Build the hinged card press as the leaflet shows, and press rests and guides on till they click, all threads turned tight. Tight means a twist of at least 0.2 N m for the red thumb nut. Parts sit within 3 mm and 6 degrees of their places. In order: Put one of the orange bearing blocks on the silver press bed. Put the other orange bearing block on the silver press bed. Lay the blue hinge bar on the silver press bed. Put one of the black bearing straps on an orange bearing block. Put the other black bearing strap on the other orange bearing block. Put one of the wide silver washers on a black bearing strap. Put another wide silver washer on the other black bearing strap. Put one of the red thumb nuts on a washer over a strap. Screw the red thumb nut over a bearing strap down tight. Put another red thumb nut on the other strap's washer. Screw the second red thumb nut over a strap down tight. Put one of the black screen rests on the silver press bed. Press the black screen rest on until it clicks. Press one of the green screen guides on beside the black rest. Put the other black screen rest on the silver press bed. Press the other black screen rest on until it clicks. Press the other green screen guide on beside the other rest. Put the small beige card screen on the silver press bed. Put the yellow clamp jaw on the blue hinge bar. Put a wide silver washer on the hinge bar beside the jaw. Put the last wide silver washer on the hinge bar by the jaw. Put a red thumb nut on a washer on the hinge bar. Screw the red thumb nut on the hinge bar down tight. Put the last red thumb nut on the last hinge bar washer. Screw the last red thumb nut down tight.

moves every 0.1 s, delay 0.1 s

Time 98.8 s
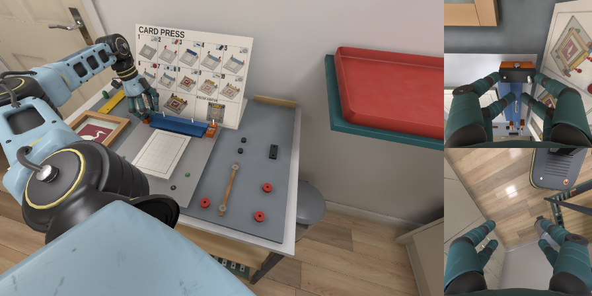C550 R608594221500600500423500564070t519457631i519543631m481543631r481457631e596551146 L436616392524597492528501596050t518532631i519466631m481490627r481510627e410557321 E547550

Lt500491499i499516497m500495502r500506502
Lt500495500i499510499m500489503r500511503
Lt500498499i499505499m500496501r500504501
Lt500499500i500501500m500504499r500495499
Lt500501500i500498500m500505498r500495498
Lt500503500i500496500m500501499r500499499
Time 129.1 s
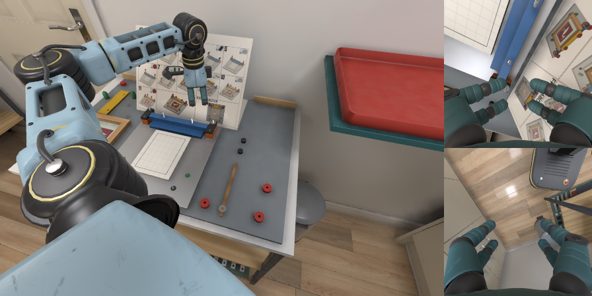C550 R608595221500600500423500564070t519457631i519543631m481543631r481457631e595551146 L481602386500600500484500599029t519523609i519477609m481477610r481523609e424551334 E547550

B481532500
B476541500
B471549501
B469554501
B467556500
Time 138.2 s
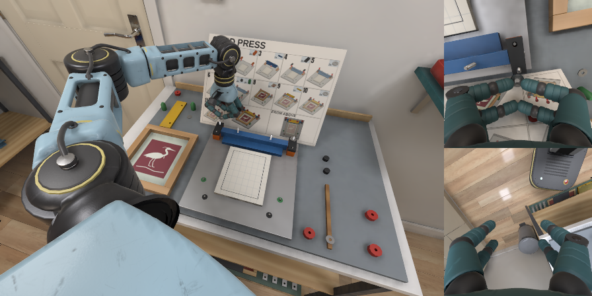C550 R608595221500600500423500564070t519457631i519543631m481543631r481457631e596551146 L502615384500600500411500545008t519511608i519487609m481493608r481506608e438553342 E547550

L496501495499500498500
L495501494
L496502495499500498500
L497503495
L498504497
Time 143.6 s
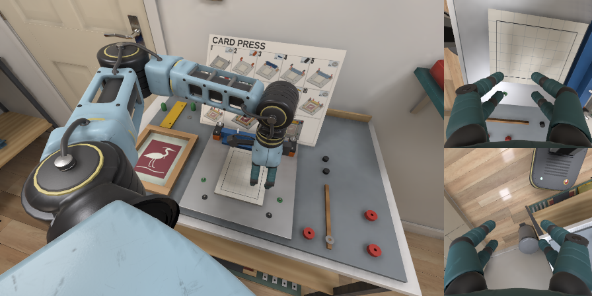C550 R608595221500600500423500564070t519457631i519543631m481543631r481457631e595551146 L528611318501600500535500594041t519528631i519471631m481470632r481529631e459553346 E547550

L537501440500566500500t500494499i500509498m500507498r500492498e570498495
L540502442500566500500t500499500i500502500m500503500r500498500e572499489
L542505444500565500500t500501500m500502500r500499500
L542508447500562500500m500499500
L535514456500552500500
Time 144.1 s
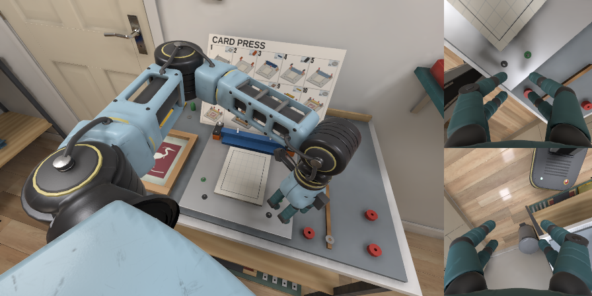C550 R608595221500600500423500564070t519457631i519543631m481543631r481457631e595551146 L544612295500600500595500531035t519526631i519475631m481474631r481526631e487552342 E547550

L527519467500540499500i500499500
L516520480500524499500
L508518490499512499500
L502514497
L500509500
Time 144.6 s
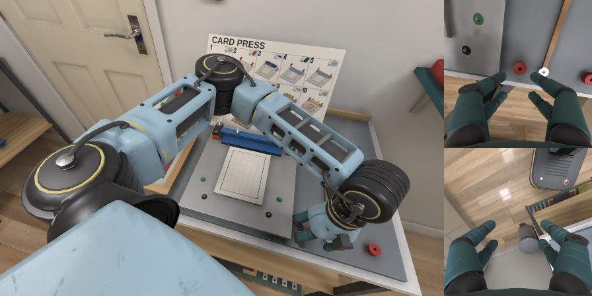C550 R608595221500600500423500564070t519457631i519543631m481543631r481457631e595551146 L552619284499600500599501487036t519527631i519474631m481473631r481526631e498556337 E547550

L499506500500500499500
L499504500
hold
hold
hold
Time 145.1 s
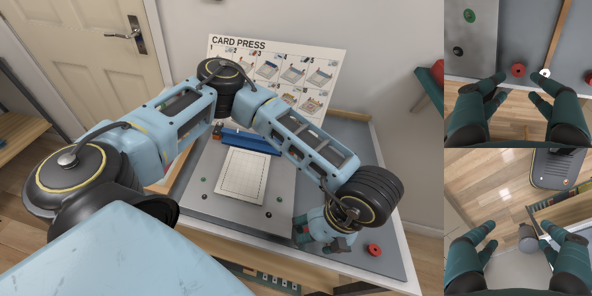C550 R608595221500600500423500564070t519457631i519543631m481543631r481457631e595551146 L553621284500600500599500486036t519527631i519474631m481473631r481526631e498556337 E547550

hold
hold
hold
L498499501
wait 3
L499507501
L499513502
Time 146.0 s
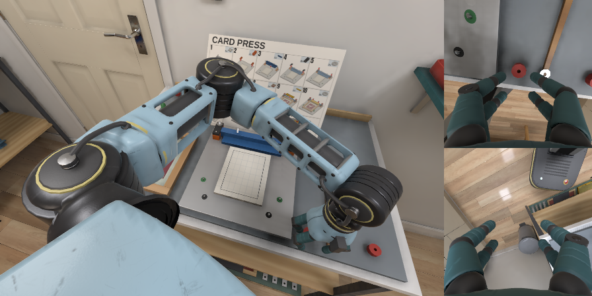C550 R608595221500600500423500564070t519457631i519543631m481543631r481457631e595551146 L553621284500600500599500487036t519527631i519474631m481473631r481526631e498556337 E547550

L499517502
L499515502
hold
hold
hold
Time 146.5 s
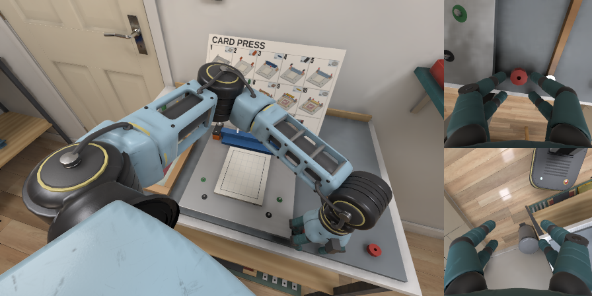C550 R608595221500600500423500564070t519457631i519543631m481543631r481457631e595551146 L553627285500600500599500487036t519527631i519474631m481473631r481526631e498559337 E547550

hold
L499500500
hold
Lt500494500i500505500m500506500r500495500
Lt500490500m500510500
Lt500495500i500505500m500505500r500495500
Lt500495500i500505500m500505500r500495500
Li500505500m500503500r500495500
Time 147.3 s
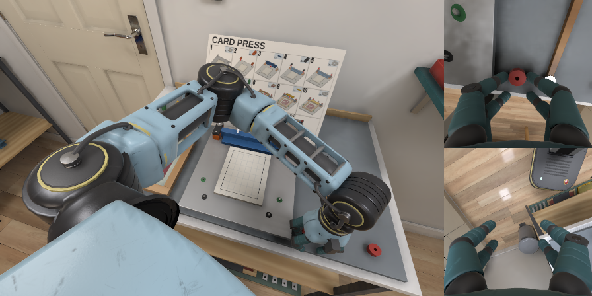C550 R608595221500600500423500564070t519457631i519543631m481543631r481457631e595551146 L553627285500600500599500487025t519519631i519478631m481480631r481522631e498559337 E547550

Lt500497499i500505499m500504499r500496499
Lt500492497i500513495m500512496r500489496
Lt500487494i500521491m500519492r500482492
L499499500t500486494i500523490m500518492r500482492
L498495500t500485494i500523490m500513494r500487494
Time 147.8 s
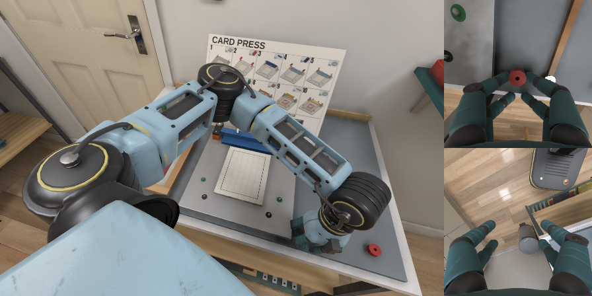C550 R608595221500600500423500564070t519457631i519543631m481543631r481457631e595551146 L553627285500600500599500487020t519517630i519481631m481491628r481510628e498559337 E547550

L497489501500499500500m500509496r500491496
L494481508500492500500
L489476518500483500500
L482475533500470500500
L475478545500459500500
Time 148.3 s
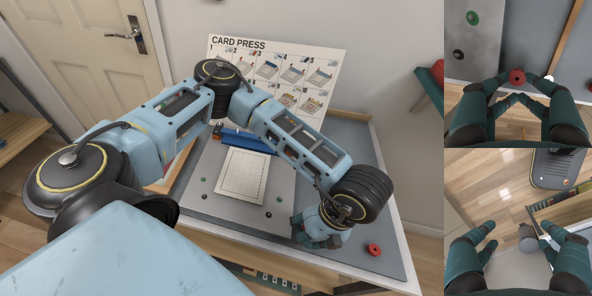C550 R608595221500600500423500564070t519457631i519543631m481543631r481457631e595551146 L551622287500600500600500493019t519517630i519481631m481495627r481507627e495557338 E547550

L470483553500451500500
L468487556500447500500t500487495i500522491m500507496r500492496
L467490558500445501500e442493513
L467491558500445501500e442493509
L467492558500445501500e445492505
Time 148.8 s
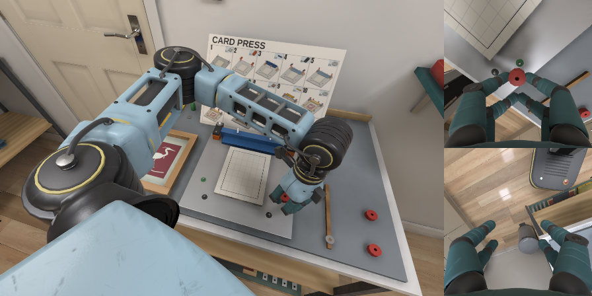C550 R608595221500600500423500564070t519457631i519543631m481543631r481457631e595551146 L540615309501600500580500559019t519517630i519481631m481495627r481507627e471553346 E547550

L467492558500445501500e447495501
L468492558501445500500
L468492558501445500500
L468492558501445500500
L467491558500445501500
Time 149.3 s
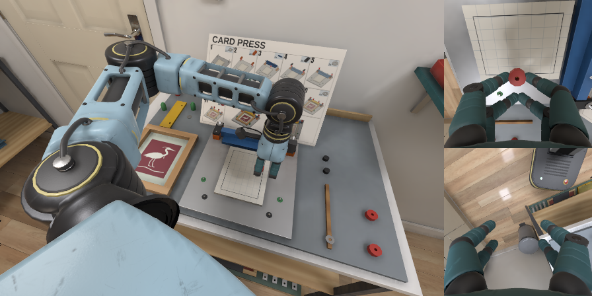C550 R608595221500600500423500564070t519457631i519543631m481543631r481457631e595551146 L529612329501600500526500597019t519517630i519481631m481495626r481507627e454552346 E547550

L467491558500445501500
L467491558500445501500
L468492558501446500500
L468492557501446500500
L467492557501446500500
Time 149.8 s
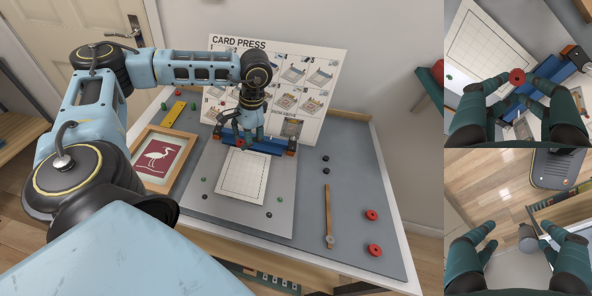C550 R608595221500600500423500564070t519457631i519543631m481543631r481457631e595551146 L517609352500600499452501588019t519517630i519481631m481495626r481507627e441552343 E547550

L467491557500445501500
L468492557500445501500
L469493555500447501500
Re500499501 L472497550501453500500e500496500
L477500541501460500500
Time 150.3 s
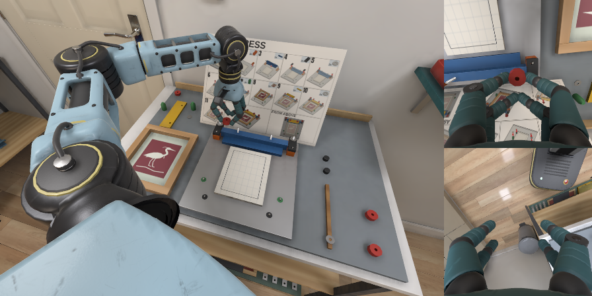C550 R608595221500600500423500564070t519457631i519543631m481543631r481457631e596551146 L503606377500600499403500526019t519517630i519481631m481495626r481507627e436551341 E547550

L484505528502473500500
L491509515501484501500
L496509507
L499508502
L499505500501500500500
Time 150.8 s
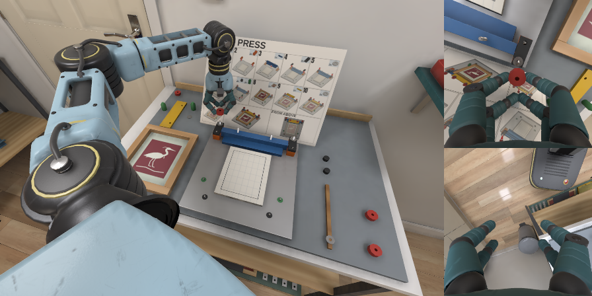C550 R608595221500600500423500564070t519457631i519543631m481543631r481457631e596551146 L498608386500600499400500495019t519517630i519481631m481495626r481507627e437551341 E547550

L499504499
hold
hold
hold
hold
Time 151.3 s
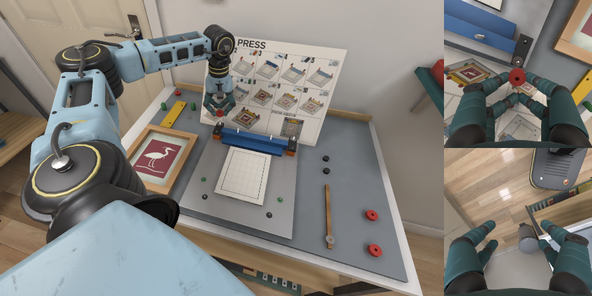C550 R608595221500600500423500564070t519457631i519543631m481543631r481457631e596551146 L498610387500600500400500495019t519517630i519481631m481495626r481507627e436551341 E547550

L500499499
hold
L501499498
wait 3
L500499499
hold
hold
Lt500487496i500523490m500508496
hold
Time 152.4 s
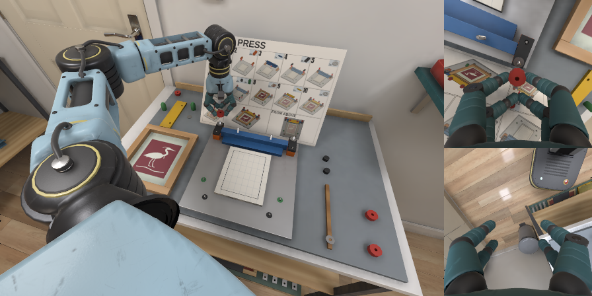C550 R608595221500600500423500564070t519457631i519543631m481543631r481457631e596551146 L498609386500600500400500495019t519517630i519481631m481495626r481507627e437551341 E547550

hold
L499499497500500499500t500487496i500521491m500507497r500493497
L499500494t500489496i500520492m500505498r500495498
L499500492500500498500i500518493m500504499r500496499
L498500491t500491497i500516494m500502499r500498499
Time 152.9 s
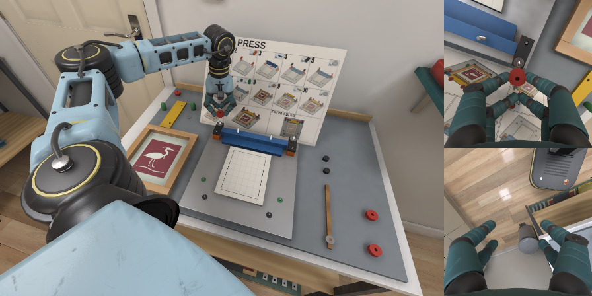C550 R608595221500600500423500564070t519457631i519543631m481543631r481457631e595551146 L498609386500600500400500495019t519517631i519481631m481495627r481507627e436551341 E547550

L498500492500500498500t500492498i500515495m500501500r500499500
L498501492499500498500t500493498i500514495m500499500r500501500
L499503494i500513496
L499505496t500494498i500511497m500498501r500502501
L499506498i500510497m500498501r500502501
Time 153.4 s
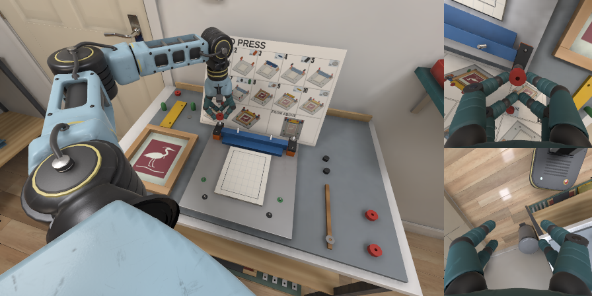C550 R608595221500600500423500564070t519457631i519543631m481543631r481457631e596551146 L498610383503600500400503495020t519518631i519481631m481493627r481508628e433552340 E547550

L499507499
L499508499
L500509499m500499500r500501500
Li500510497
hold
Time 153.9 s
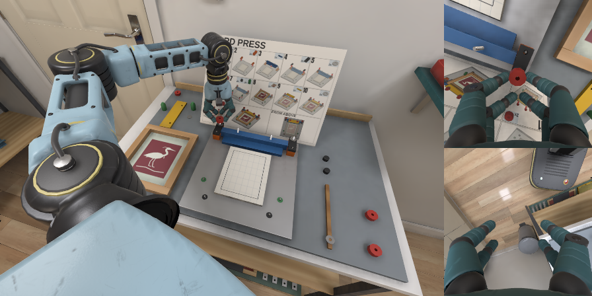C550 R608595221500600500423500564070t519457631i519543631m481543631r481457631e596551146 L498613383503600499400503495020t519518631i519481631m481491628r481510628e433552339 E547550

Li500511496m500501500r500499500
Lt500492498i500514495m500503499r500497499
Lt500491497i500515494m500504498r500496498
Li500514495
Lt500490497i500517494m500504498r500496498
L500500499501503501500t500483493i500527487m500513493r500487493
L502499499501508501500t500477489i500534481m500520487r500479488
